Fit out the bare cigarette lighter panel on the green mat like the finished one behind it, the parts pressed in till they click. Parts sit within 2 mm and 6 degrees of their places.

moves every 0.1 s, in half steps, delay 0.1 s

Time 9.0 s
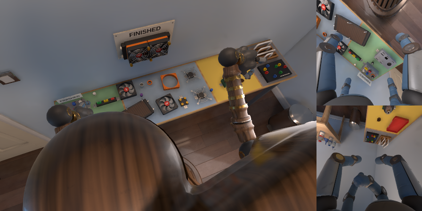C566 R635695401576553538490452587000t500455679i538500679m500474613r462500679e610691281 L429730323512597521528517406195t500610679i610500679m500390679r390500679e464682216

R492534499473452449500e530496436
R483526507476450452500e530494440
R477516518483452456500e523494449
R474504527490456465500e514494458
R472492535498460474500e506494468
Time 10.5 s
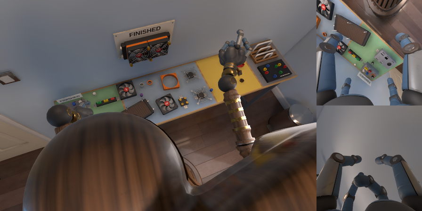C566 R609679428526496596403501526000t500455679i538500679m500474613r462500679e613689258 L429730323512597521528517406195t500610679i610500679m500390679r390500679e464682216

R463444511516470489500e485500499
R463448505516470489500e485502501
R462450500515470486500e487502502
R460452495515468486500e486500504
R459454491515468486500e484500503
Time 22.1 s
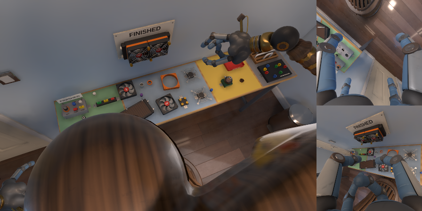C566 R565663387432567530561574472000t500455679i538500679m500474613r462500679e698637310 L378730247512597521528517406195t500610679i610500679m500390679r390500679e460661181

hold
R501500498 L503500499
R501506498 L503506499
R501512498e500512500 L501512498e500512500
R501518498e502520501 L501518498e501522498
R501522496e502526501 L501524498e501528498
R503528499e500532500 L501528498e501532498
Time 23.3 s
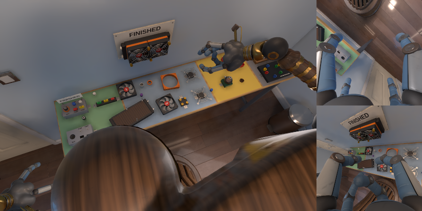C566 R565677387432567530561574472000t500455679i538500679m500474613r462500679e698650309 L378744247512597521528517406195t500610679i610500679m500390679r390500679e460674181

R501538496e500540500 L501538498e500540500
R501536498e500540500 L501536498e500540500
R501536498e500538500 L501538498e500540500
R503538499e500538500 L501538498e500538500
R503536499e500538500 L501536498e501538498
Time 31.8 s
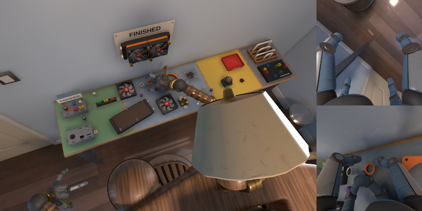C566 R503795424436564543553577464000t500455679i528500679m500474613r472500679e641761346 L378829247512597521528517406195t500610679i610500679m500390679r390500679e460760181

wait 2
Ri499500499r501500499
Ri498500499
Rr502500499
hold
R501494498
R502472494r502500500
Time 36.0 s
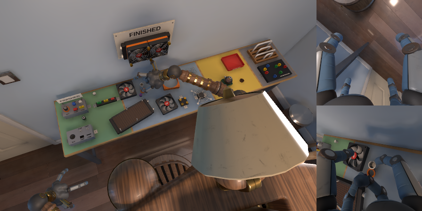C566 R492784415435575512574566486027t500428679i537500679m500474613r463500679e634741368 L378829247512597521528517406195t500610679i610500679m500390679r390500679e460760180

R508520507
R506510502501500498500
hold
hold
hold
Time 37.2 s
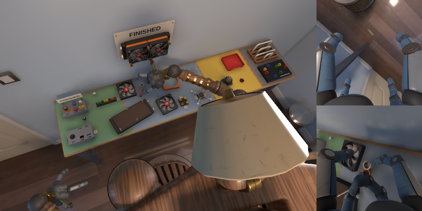C566 R493788416437577511576564488027t500428679i537500679m500474613r463500679e633740369 L378829247512597521528517406195t500610679i610500679m500390679r390500679e460760180

R500524500
R503518499
R503510499
R504504499
R507502498
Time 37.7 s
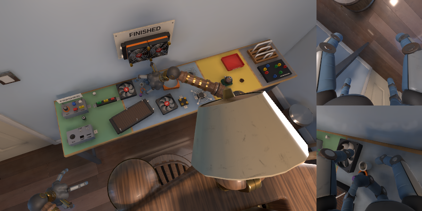C566 R492794417436577510576564488027t500428679i537500679m500474613r463500679e633742367 L378829247512597521528517406195t500610679i610500679m500390679r390500679e460760180

R513500500
R522498503
R530498504500498500500
R535498503
R537498504
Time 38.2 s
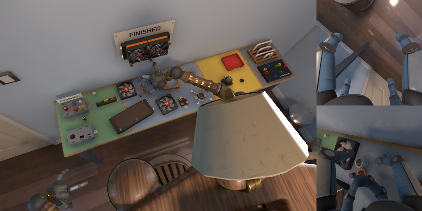C566 R498794417436577510576564488027t500428679i537500679m500474613r463500679e636742366 L378829247512597521528517406195t500610679i610500679m500390679r390500679e460760180

R534498505
R530498504
R518498502
R508498501
R501494498
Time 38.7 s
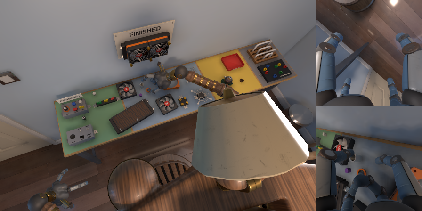C566 R504794419436576510576564488027t500428679i537500679m500474613r463500679e642742364 L378829247512597521528517406195t500610679i610500679m500390679r390500679e460760181

R499488497
R499482497
R501482498
R504488489500500506500
R504494476502500513500
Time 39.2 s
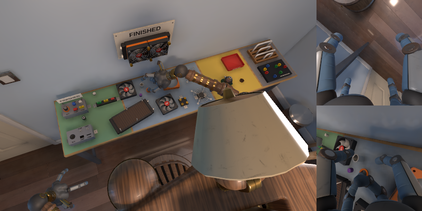C566 R504791418436576510575565488027t500428679i537500679m500474613r463500679e642741365 L378829247512597521528517406195t500610679i610500679m500390679r390500679e460760181

R504498468503500516500
R504500468503500518500
R504504470501500515500
R504504474502500513500
R503504484501500509500
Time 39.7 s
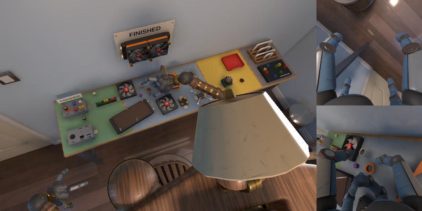C566 R504791410426566512565575490027t500428679i537500679m500474613r463500679e648750355 L378829247512597521528517406195t500610679i610500679m500390679r390500679e460760180

hold
hold
R496508499
R490518499
R490518499
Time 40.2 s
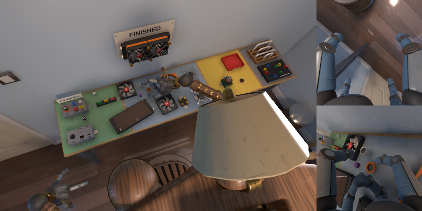C566 R503793409424564512563577490027t500428679i537500679m500474613r463500679e649753352 L378829247512597521528517406195t500610679i610500679m500390679r390500679e460760181

R496512499
R501506498
hold
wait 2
Ri490500500r510500500
hold
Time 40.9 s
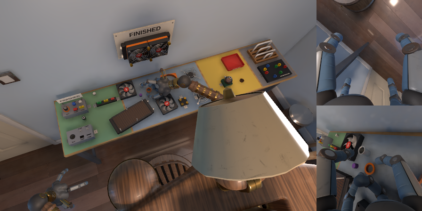C566 R502795409424564512563577490027t500428679i537500679m500474613r463500679e647754352 L378829247512597521528517406195t500610679i610500679m500390679r390500679e460760181

hold
hold
hold
hold
Rr502500500
Ri498500499r503500499
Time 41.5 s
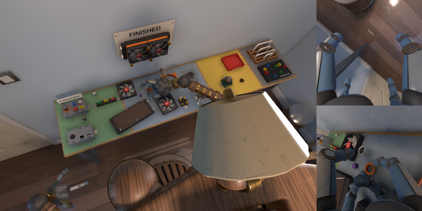C566 R502795409424564512563577490027t500428679i528500679m500474613r472500679e647754352 L378829247512597521528517406195t500610679i610500679m500390679r390500679e460760181

Ri497500499r504500499
hold
Ri496500499
Rr503500498
R501494498i496500498
R497474497r502501498
R492448491
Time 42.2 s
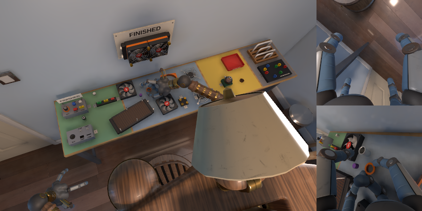C566 R502794409424564512563577490027t500428679i527500679m500474613r473500679e647754352 L378829247512597521528517406195t500610679i610500679m500390679r390500679e460760181

R476430477
R459422465500498500500
R445426455
R435436447500496500500
R430446443
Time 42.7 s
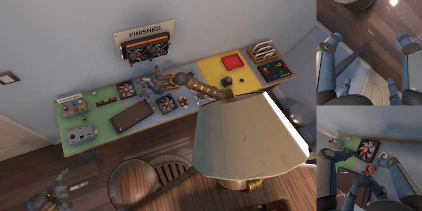C566 R491776400424565511564576490027t500428679i526500678m500474613r472501678e643749359 L378829247512597521528517406195t500610679i610500679m500390679r390500679e460760181

R427454440501496503500
R426460438
R425466435499496502500
R423472434500496500500
R421476434500496500500
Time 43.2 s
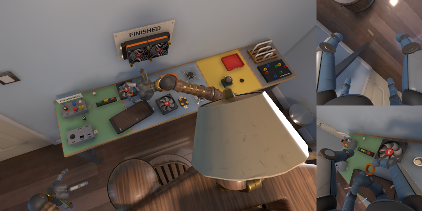C566 R470765384424565508564576493027t500428679i526500678m500474613r472501678e625746366 L378829247512597521528517406195t500610679i610500679m500390679r390500679e460760180

R420480436
R422484436501496503500
R423488434501496503500
R421492432499496502500
R419496433499496502500
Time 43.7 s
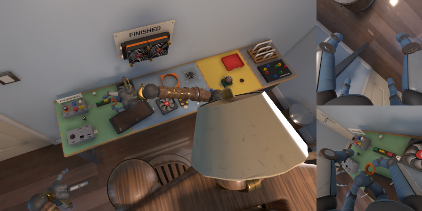C566 R446761366424565505564576495027t500428679i526500678m500474613r472501678e602744369 L378829247512597521528517406195t500610679i610500679m500390679r390500679e460760180

R421498434501496503500
R421502434501496503500
R420506436501496503500
R420512436
R423516434500496500500
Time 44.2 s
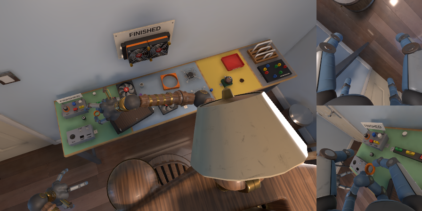C566 R423762348424564502564577497027t500428679i526500678m500474613r472501678e579742367 L378829247512597521528517406195t500610679i610500679m500390679r390500679e460760180

R423518434
R422522436501498503500
R424528437501496503500
R426532442
R435536449501498503500
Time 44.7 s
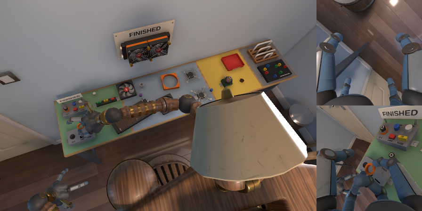C566 R400769330424565499565576500027t500428679i526500678m500474613r472501678e556739358 L378829247512597521528517406195t500610679i610500679m500390679r390500679e460760180

R445540455
R459538465
R472536476
R485530487499500502500
R496522494
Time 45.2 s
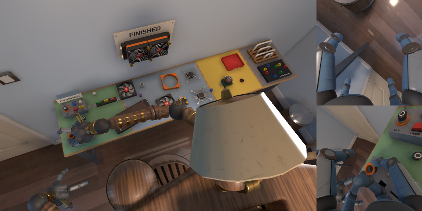C566 R387779320424565499565576500027t500428679i526500678m500474613r472501678e543739347 L378829247512597521528517406195t500610679i610500679m500390679r390500679e460760180

R501510498
hold
hold
R504500501
R503502503497498501500
R504504501
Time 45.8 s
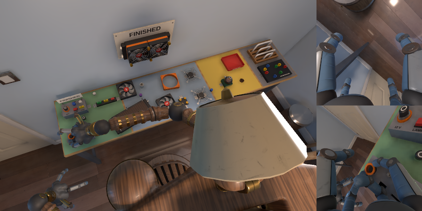C566 R387782320423564498564577500027t500428679i526500678m500474613r472501678e542740346 L378829247512597521528517406195t500610679i610500679m500390679r390500679e460760180

R504506501
hold
R503500499
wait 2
Rt500512500i509500500r493500500
Rt500527500i511500499r489500500
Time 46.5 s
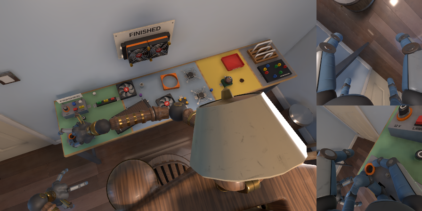C566 R387783320423564497564577500027t500428679i526500678m500474613r472501678e543741346 L378829247512597521528517406195t500610679i610500679m500390679r390500679e460760180

Ri511500499r488500500
Ri505500500r496500500
Ri500500501r501499500
Rr504499501
Ri498500501
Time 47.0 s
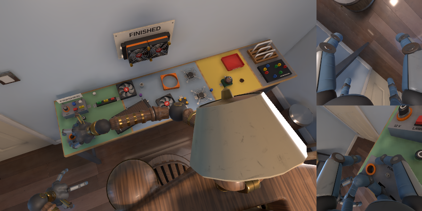C566 R387783320423564497564577500000t500455679i537500678m500474613r463501678e543741346 L378829247512597521528517406195t500610679i610500679m500390679r390500679e460760180

hold
hold
hold
R510480501
R521462507e508486520
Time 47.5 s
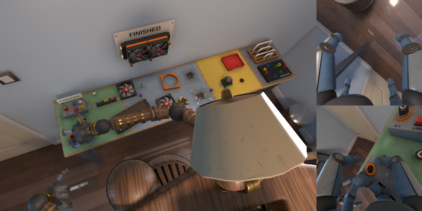C566 R387783320423564497564577500000t500455679i535500679m500474613r465500679e543741346 L378829247512597521528517406195t500610679i610500679m500390679r390500679e460760180

R545456523
R568460537
R580468550
R586476558
R587484562
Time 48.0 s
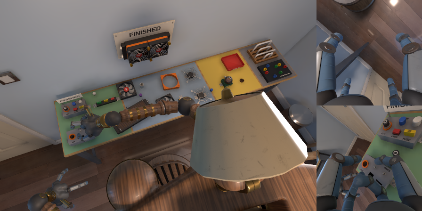C566 R403772330423563498563577500000t500455679i535500679m500474613r465500679e555742355 L378829247512597521528517406195t500610679i610500679m500390679r390500679e460760180

R586488564
R584490566e579502535
R584494566
R584496570501500498500
R584498570
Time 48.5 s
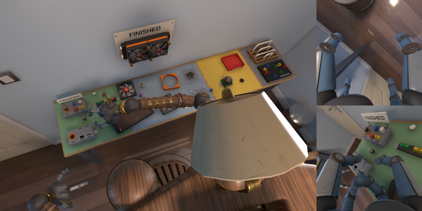C566 R426770348423563498563577500000t500455679i535500679m500474613r465500679e579745364 L378829247512597521528517406195t500610679i610500679m500390679r390500679e460760180

R582498571
R582500571
R582502571
R581502573
R579504574
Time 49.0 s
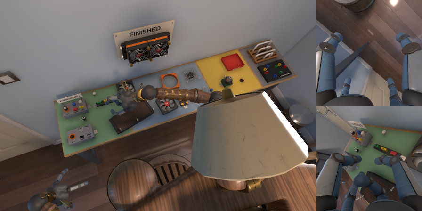C566 R448770368423564498564577500000t500455679i535500679m500474613r465500679e603746368 L378829247512597521528517406195t500610679i610500679m500390679r390500679e460760180

R579504574
R579506574501500498500
R577506574
R576508576
R576512576
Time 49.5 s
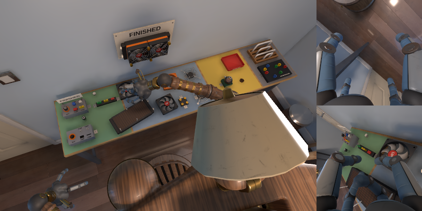C566 R469772389423564499564577501000t500455679i535500679m500474613r465500679e623744368 L378829247512597521528517406195t500610679i610500679m500390679r390500679e460760180

R574516577
R570518576
R563520569
R553524562
R538530550
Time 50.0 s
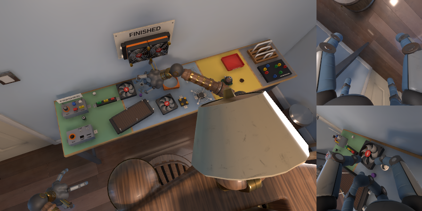C566 R488777409423564498564577500000t500455679i535500679m500474613r465500679e636742367 L378829247512597521528517406195t500610679i610500679m500390679r390500679e460760181

R524532535502500501500
R511528518
R502520507
R497510501
hold
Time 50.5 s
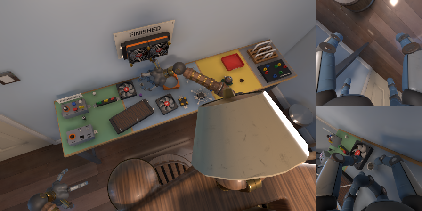C566 R492785417423564498564577501000t500455679i535500679m500474613r465500679e637743365 L378829247512597521528517406195t500610679i610500679m500390679r390500679e460760181

R503498499
hold
R501500498
R495514496501500498500
R489526494501502498500
R489526496
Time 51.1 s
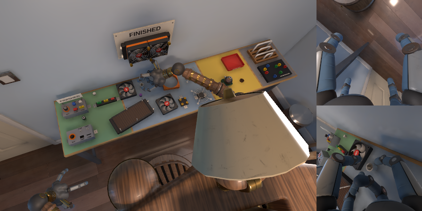C566 R491787417424565499565576501000t500455679i535500679m500474613r465500679e636744366 L378829247512597521528517406195t500610679i610500679m500390679r390500679e460760181

R494518498
R500508500
hold
hold
Ri489500501r512500500
Rr511500501
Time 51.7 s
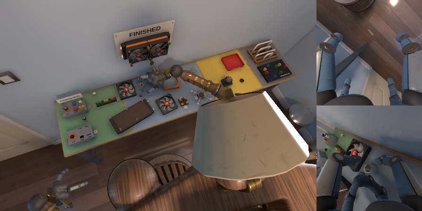C566 R489791416424565499565576501000t500455679i535500679m500474613r465500679e634745365 L378829247512597521528517406195t500610679i610500679m500390679r390500679e460760181

Ri489500501r512500500
Ri491500499r508500499
hold
hold
Ri496500498r503500499
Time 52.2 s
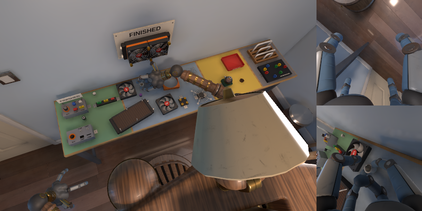C566 R489791416424565499565576501000t500455679i522500680m500474613r479500680e634745365 L378829247512597521528517406195t500610679i610500679m500390679r390500679e460760180

Ri494500497r504500498
Ri493500496r506500497
Ri492500496r507500496
Ri492500496r508500496
Rr508500495
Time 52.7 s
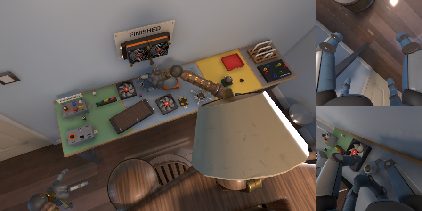C566 R489791416424565499565576501000t500455679i520500679m500474613r479500679e634745365 L378829247512597521528517406195t500610679i610500679m500390679r390500679e460760180

R501496496
R492478491
R481456481
R464448463
R447448443
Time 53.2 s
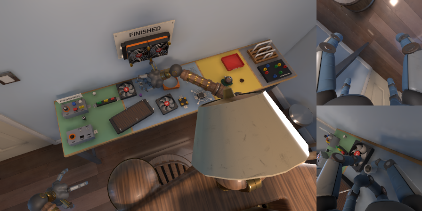C566 R487786415424565500565576501000t500455679i520500679m500474613r480500678e633743366 L378829247512597521528517406195t500610679i610500679m500390679r390500679e460760180

R438454431
R436462426
R437470424
R435474424
R433476423
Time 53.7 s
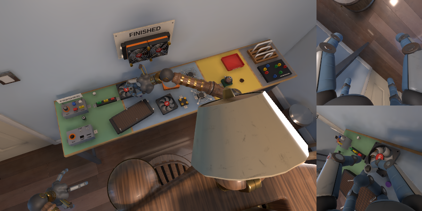C566 R470775396424565500565576501000t500455679i520500679m500474613r480500678e624741370 L378829247512597521528517406195t500610679i610500679m500390679r390500679e460760180

R433478423
R432482425
R432484425
R432484425
R430486424499500502500
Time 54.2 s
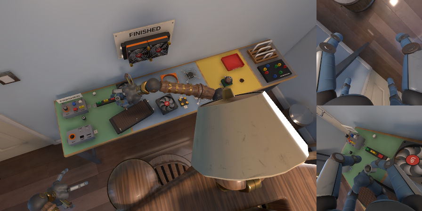C566 R450770376424565499565576501000t500455679i520500679m500474613r480500678e607741371 L378829247512597521528517406195t500610679i610500679m500390679r390500679e460760180

R430488426
R430488426
R429488428
R427492427
R426494429
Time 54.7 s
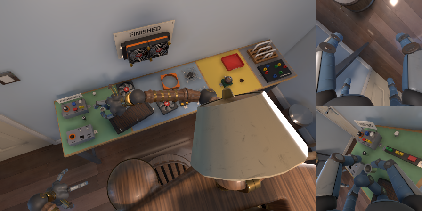C566 R429767355424565499565576500000t500455679i520500679m500474613r480500678e585741369 L378829247512597521528517406195t500610679i610500679m500390679r390500679e460760180

R426494429
R426496429499500502500
R426498431
R425502433
R424506437
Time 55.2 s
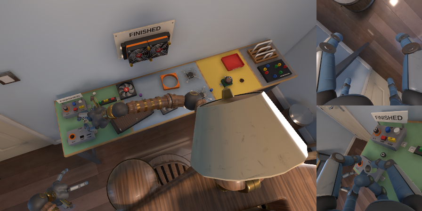C566 R408767336424565498565576500000t500455679i520500679m500474613r480500678e562739361 L378829247512597521528517406195t500610679i610500679m500390679r390500679e460760180

R430512443
R440516451
R455524464
R470528477
R485526489
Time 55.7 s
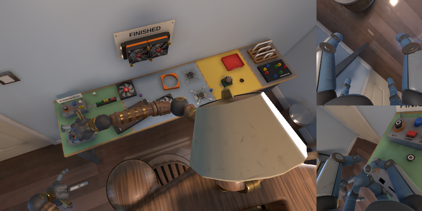C566 R389771321424565498565576500000t500455679i520500679m500474613r480500678e543736351 L378829247512597521528517406195t500610679i610500679m500390679r390500679e460760180

R497520495
R503510499
hold
hold
R503500499502498501500
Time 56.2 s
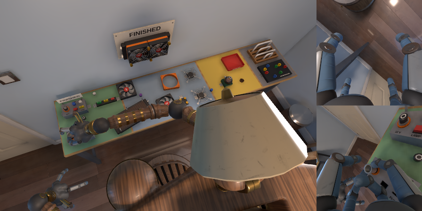C566 R387776320423564499564577500000t500455679i520500679m500474613r480500678e542737348 L378829247512597521528517406195t500610679i610500679m500390679r390500679e460760180

R503504497
R503506497502500501500
R503508499
R503514499
R503518499
